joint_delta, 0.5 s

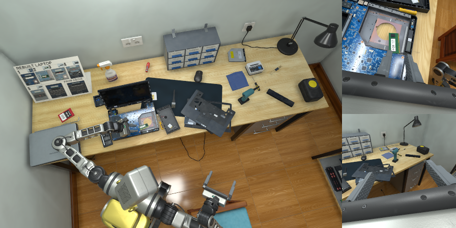R joints 7 72 68 138 -100 90 15, 319 -386 377, 99 -4 -16, 0 -96 28, 110. L joints 84 83 -87 128 -89 44 -5, 417 218 63, 46 -52 -72, -75 -66 0, 29. Torso joints 228. Base. Camera 122 -192 1511, 32 15 -93, 44 -90 1

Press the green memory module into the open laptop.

L513332499433343614761507 B500500500
